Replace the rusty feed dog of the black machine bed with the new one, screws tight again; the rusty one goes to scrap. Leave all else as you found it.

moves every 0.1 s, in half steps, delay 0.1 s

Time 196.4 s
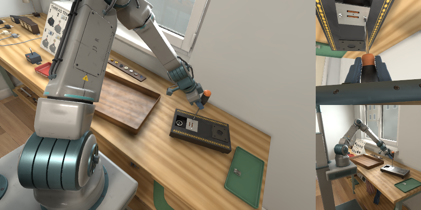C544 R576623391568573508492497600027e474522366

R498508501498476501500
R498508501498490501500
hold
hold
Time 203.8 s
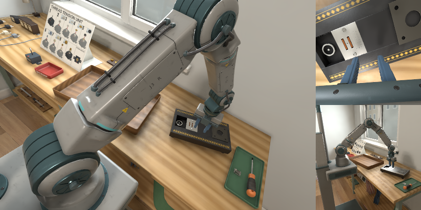C544 R577643373503600505588500452036e526520337

R487510511e496510517
R498500501e501502502
R500500500500500500500e502500499
R500500500
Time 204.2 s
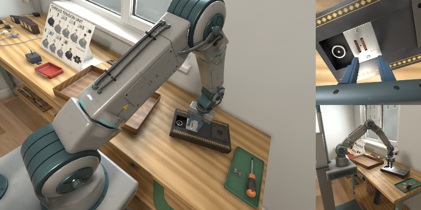C544 R572646377500600501588500452036e524522342

hold
R502500499500500500479
R500508500
R500516500
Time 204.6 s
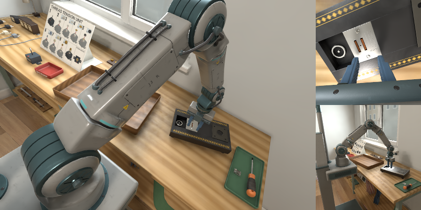C544 R572647377500600500588500452036e524522342

R500520500
R503518501
R500512500
hold
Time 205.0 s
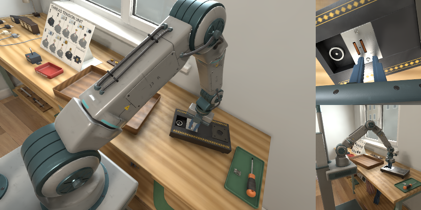C544 R572650377500600500588500452015e526525343

hold
R500500500
R500500500500500500484
hold
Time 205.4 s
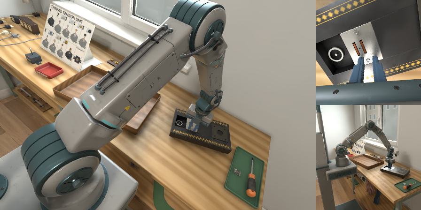C544 R572651377500600500588500452015e526525343

hold
hold
R500500500500492500500
R500500500500454500500
R500500500500412500500
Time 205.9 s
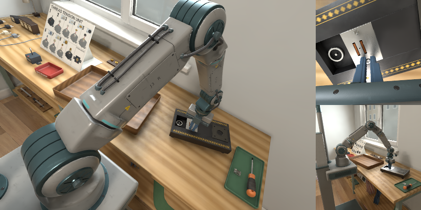C544 R572651377500600500589500454007e526525343

R500500500500390500500
R500500500501384502500e532502460
R500500500501384502500
R500500500501384502500
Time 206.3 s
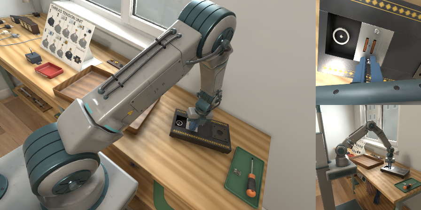C544 R572651377500600500597500523007e531525338

R500500500500386500500e530508462
R500500500500386500500
R500500500501384502500
R500500500501384502500
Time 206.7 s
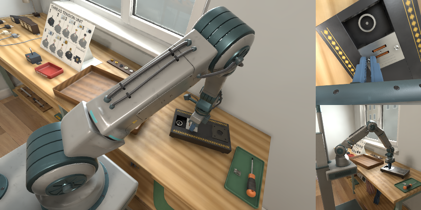C544 R572651377500600500558500582007e537526330

R500500500500384500500
R500500500500384500500e529516463
R500500500500384500500
R501500502501386502500
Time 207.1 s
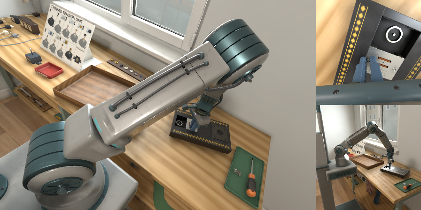C544 R572651377500600500468500595007e542529323

R501500502501386502500
R501500502501384502500e526524462
R500500500502384499500
R500500500502384499500
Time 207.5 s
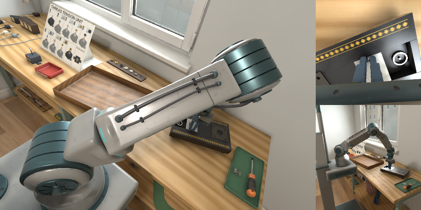C544 R572651376500600499409500541007e548533316

R500500500500384500500e524528467
R500500500500384500500
R500500500501386502500
R501500502501384502500
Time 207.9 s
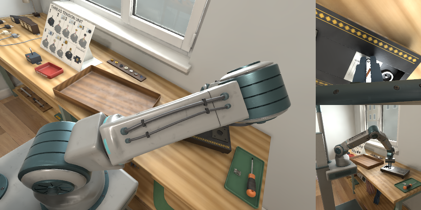C544 R572651376500600500408500460007e552539309

R500500500500384500500e518530474
R500500500500384500500
R500500500500384500500
R500500500501384502500e515530477
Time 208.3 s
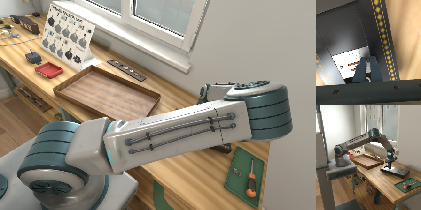C544 R572651376500600499468500405007e556544304

R500500500501384502500
R500500500503384501500e512528480
R500500500502384499500e510526481
R500500500500392500500
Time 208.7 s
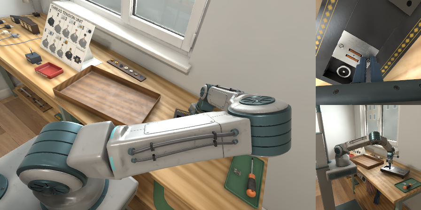C544 R572651376500600499539499408007e558550300

R500500500500430500500
hold
hold
hold
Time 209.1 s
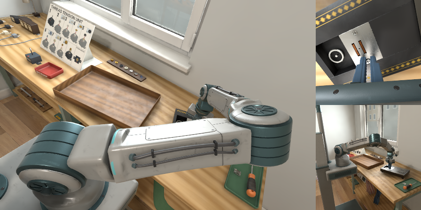C544 R572651376500600500585500447007e559553299

R500500500500500500510
R500500500500500500509
hold
hold
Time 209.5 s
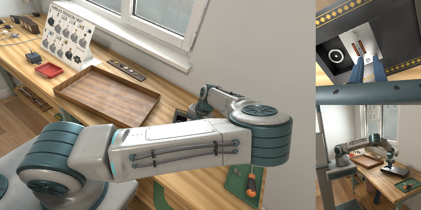C544 R572651376500600500585500448016e559553299

R500500500500524500500e500500500
R500500500500566500500
R500500500500598500500
R501498502500610500500e491478516
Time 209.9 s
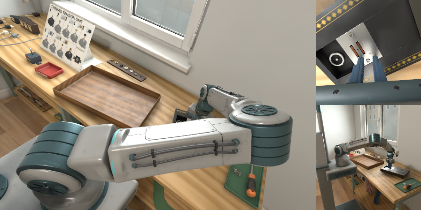C544 R572651376500600500573500431016e559552299

R500498500500612500500
R500500500500612500500
R498500501500612500500e488474518
R500500500500612500500
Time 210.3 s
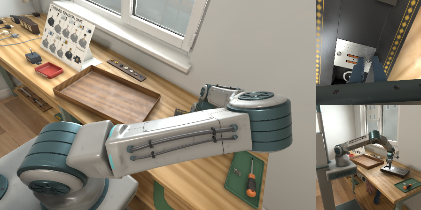C544 R572651376500600500502500400016e557547303

R499500498500612500500e488476518
R500498500500610500500
R500500500500610500500
R500500500498612501500e482476526
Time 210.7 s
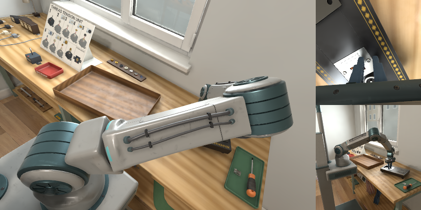C544 R572651376500600500430500429016e554541306

R500498500498612501500
R500498500500612500500
R500498500499610498500e480476527
R498500501500610500500
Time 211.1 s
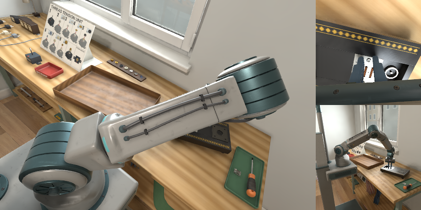C544 R572650376500600500400500501016e550536312

R500502500500612500500
R500500500500612500500
R500500500500612500500e478480532
R500498500500610500500
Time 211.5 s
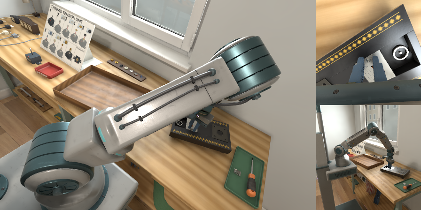C544 R572651377500600500424500565016e545531319

R500500500500610500500
R500500500500612500500e476488533
R500500500500612500500
R499500498500610500500
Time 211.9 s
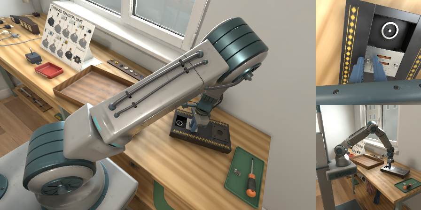C544 R572651377500600500504499600016e540528325

R500498500500610500500
R500498500498612501500e476492531
R500500500500612500500
R500500500499610498500
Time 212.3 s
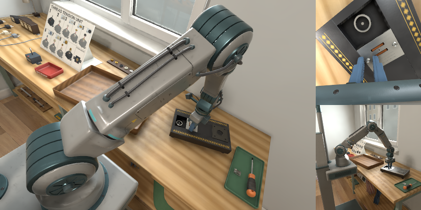C544 R572650377500600500574500567016e535526332

R500500500499610498500
R500500500500610500500e476498531
R500500500500588500500
R500500500500544500500
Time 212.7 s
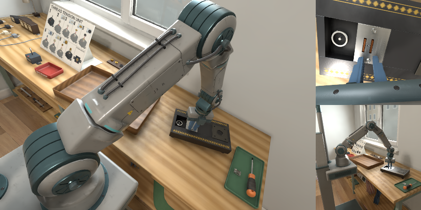C544 R572651377500600500600500494016e529525339

R500500500500512500500
R501500497
hold
hold
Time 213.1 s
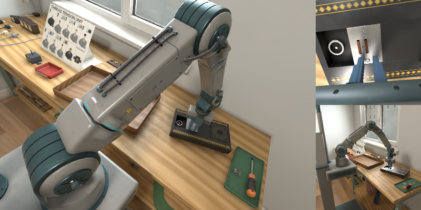C544 R572651377500600501596500473016e528525341

R500500500500498500484
R500500500
R498500501500500500500
hold
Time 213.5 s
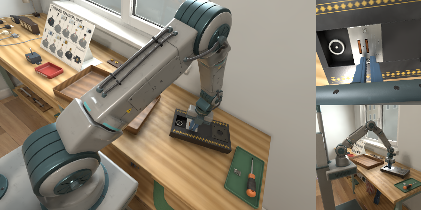C544 R572651377500600501597500474007e528525341

R500500500500492500500
R500500500500454500500
R500500500500412500500
R500500500500390500500e530502462
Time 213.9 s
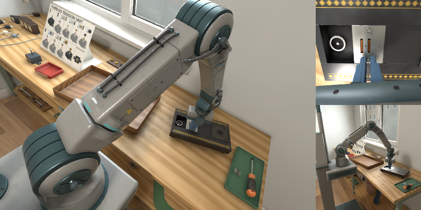C544 R572651377500600500600500495007e529525340

R500500500500386500500
R500500500501384502500
R500500500501384502500
R500500500500384500500
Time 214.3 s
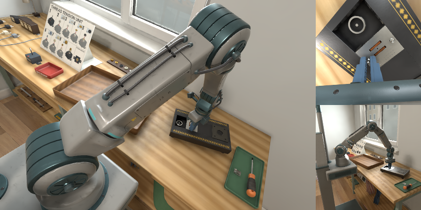C544 R572650377500600500571500570007e534525333

R500500500500384500500e530512460
R500500500500384500500
R500500500501386502500
R500500500501386502500
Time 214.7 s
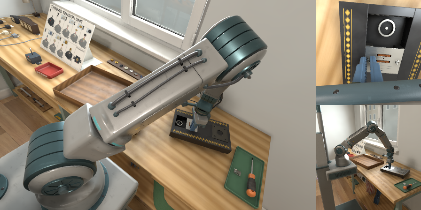C544 R572650376501600500506500600007e540528325

R500500500500384500500e529520463
R500500500500384500500
R500500500500384500500
R500500500500384500500
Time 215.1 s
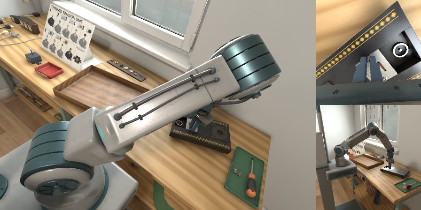C544 R572650376500600500424500565007e546531318

R500500500500384500500e524526467
R500500500500386500500
R498500501500386500500
R498500501500384500500e521530470
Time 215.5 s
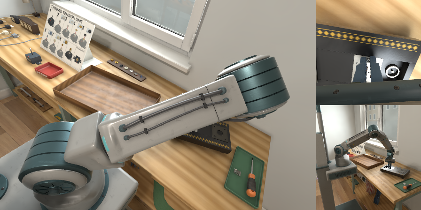C544 R572650376500600500401500488007e550536312

R498500501500384500500
R500500500501384502500
R500500500501384502500e518530474
R500500500500384500500
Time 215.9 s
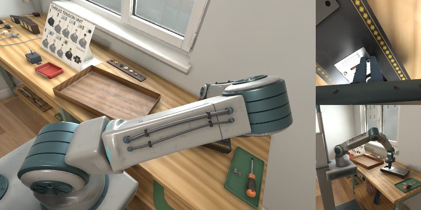C544 R572650376500600500443500418007e554542306

R500500500500384500500e515530479
R500500500500384500500
R500500500501384502500
R500500500500384500500e512528480
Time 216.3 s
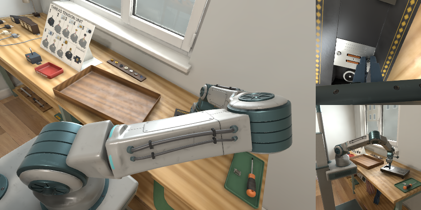C544 R572650376500600500522500402007e557548302

R500500500500384500500
R498500501500384500500
R498500501501392502500e508524486
R498500501501430502500
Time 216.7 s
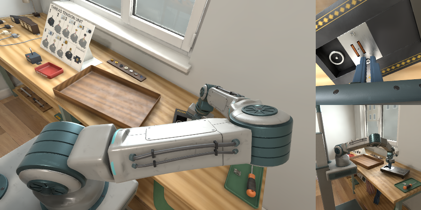C544 R572650376500600500586499450007e559553299

R500500500500472500500
hold
R500500500
R500500500500500500510
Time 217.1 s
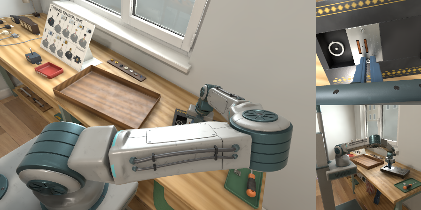C544 R572650376500600500595500469007e560555297

R500500500500500500509
hold
hold
R500500500500508500500
